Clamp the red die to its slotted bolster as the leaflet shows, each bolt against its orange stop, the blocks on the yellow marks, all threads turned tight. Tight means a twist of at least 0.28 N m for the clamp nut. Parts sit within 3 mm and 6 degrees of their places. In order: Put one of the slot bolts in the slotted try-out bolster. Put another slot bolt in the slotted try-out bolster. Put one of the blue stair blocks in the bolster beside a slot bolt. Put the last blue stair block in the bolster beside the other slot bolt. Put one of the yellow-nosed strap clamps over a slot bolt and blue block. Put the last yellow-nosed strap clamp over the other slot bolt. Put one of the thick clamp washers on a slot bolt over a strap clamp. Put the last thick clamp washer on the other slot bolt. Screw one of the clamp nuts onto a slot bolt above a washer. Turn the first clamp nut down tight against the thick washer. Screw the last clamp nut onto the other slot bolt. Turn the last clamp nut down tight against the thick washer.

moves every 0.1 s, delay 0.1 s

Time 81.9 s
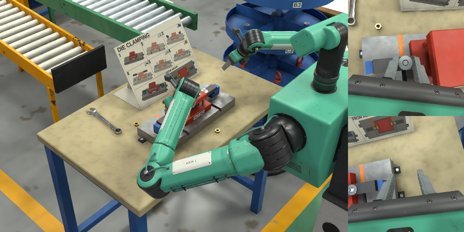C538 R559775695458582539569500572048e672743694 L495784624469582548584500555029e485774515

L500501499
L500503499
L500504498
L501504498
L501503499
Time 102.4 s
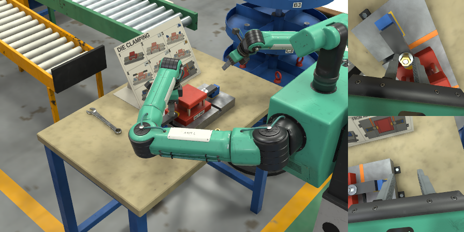C538 R559775695458582539569501572048e672743694 L496786622500600500459500591029e478744531

L501499498500456500500
L501499499500469500500
L500500499500486500500
L500499499
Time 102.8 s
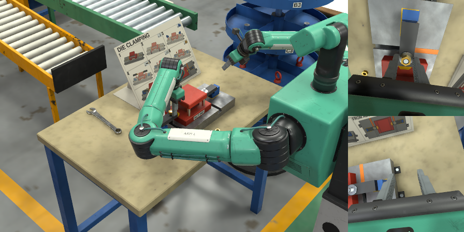C538 R559775695458582539569501572048e672743694 L496786622500600500429500570029e479744532

hold
L501499498500500500471
hold
hold
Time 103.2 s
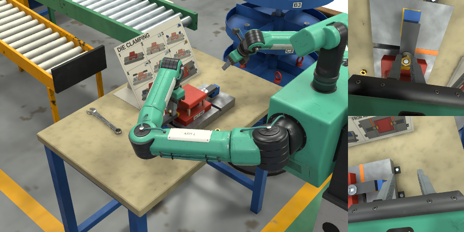C538 R559775695458582539569500572048e672743694 L496786622500600500428500570018e479744532

hold
L500499499500513500500
L500499499500535500500
L500499499500549500500
L500499499500553500500
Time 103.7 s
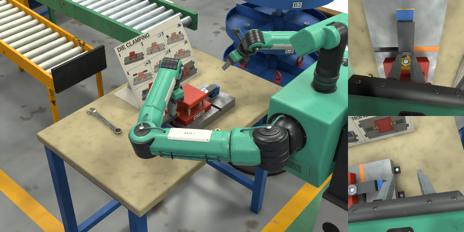C538 R559775695458582539569500572048e672743694 L496786622500600500466500594018e478743531

L500500499500554500500
L500500499500554500500
L500500499501554500500
L500500499501554500500
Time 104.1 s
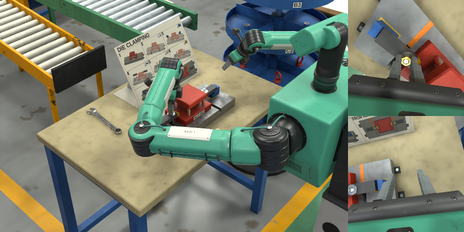C538 R559775695458582539569500572048e672743694 L496786622500600499536500593018e478741531

L500500499501554500500
L500500499500555500500
L500500499500555500500
L500500499501554500500
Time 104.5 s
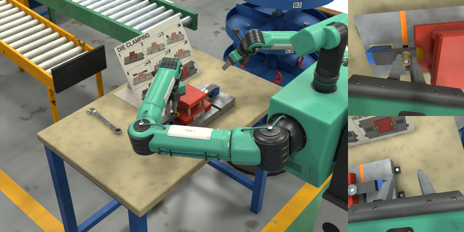C538 R559775695458582539569500572048e672743694 L496786622501600499593500537018e478739531

L500500499501555500500
L500500499501555500500
L500500499501554500500
L500499500501555500500
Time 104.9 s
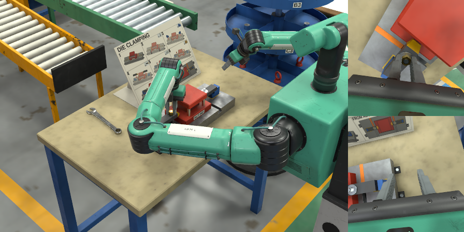C538 R559775695458582539569500572048e672743694 L496786622500600499586499448018e477738531

L501499500500555500500
L501499500500554500500
L501500499501554500500
L501500499501554500500
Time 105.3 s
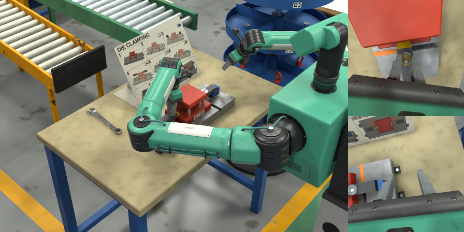C538 R559775695458582539569500572048e672743694 L496786622500600499529499404018e477736531

L500500499501554500500
L500500499500554499500
L500499499500554499500
L501499499500555500500
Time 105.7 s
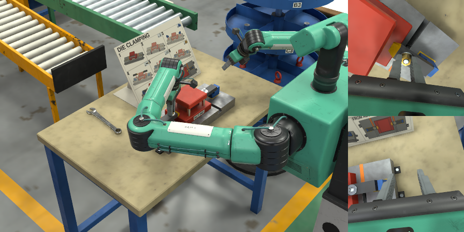C538 R559775695458582539569500572048e672743694 L496786622500600499441500419018e477735531

L501499499500551500500
L501499499500544500500
L501499499500531500500
L501499499501514500500
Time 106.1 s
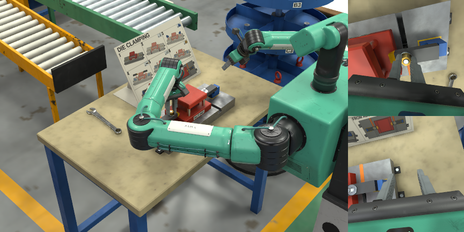C538 R559775695458582539569500572048e672743694 L496787622500600499406499467018e477734531

hold
hold
L500499499500500500511
hold
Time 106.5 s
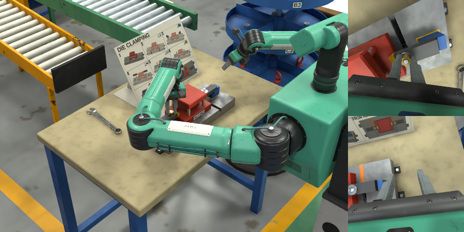C538 R559775695458582539569500572048e672743694 L496787622499600500404499473018e477734531

hold
hold
L500500499500496500500
L501499499500477500500
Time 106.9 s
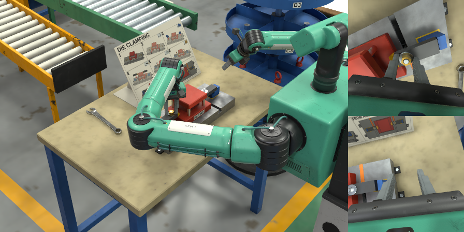C538 R559775695458582539569500572048e672743694 L496786622499600500404499473029e477734531

L501499498500457500500
L500499498501448500500
L500499498501446500500
L500499499500445500500e501501503
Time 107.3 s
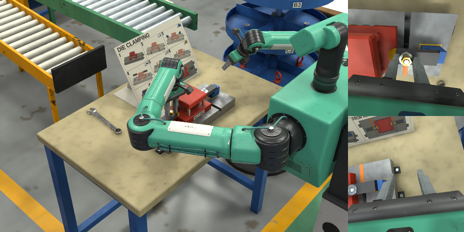C538 R559775695458582539569500572048e672743694 L496786622500600500448500415029e477735531

L500499499500446500500
L500499499500446500500
L501499498500445500500
L501499499501446500500
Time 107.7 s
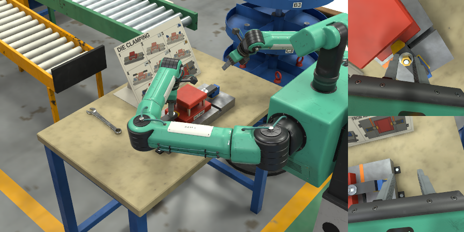C538 R559775695458582539569500572048e672743694 L496786622500600499517499402029e477736531

L500500499501446500500
L500500499500446500500
L500499499500446500500
L500499499500446500500
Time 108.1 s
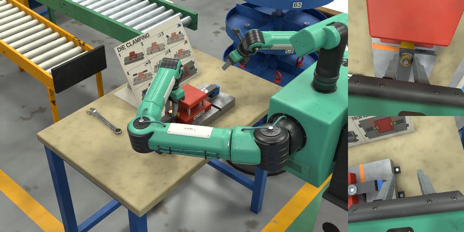C538 R559775695458582539569500572048e672743694 L496787622500600499584499446029e478738531

L500499498500446500500
L501499498500446501500
L501499498500446501500
L501499499500446500500
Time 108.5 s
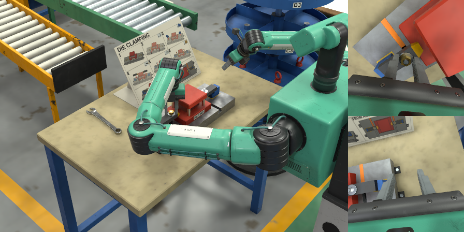C538 R559775695458582539569500572048e672743694 L496786622500600499594500534029e478740531

L500500499500445500500e501503502
L500500499500445500500
L500499499501446500500
L500499499500446500500
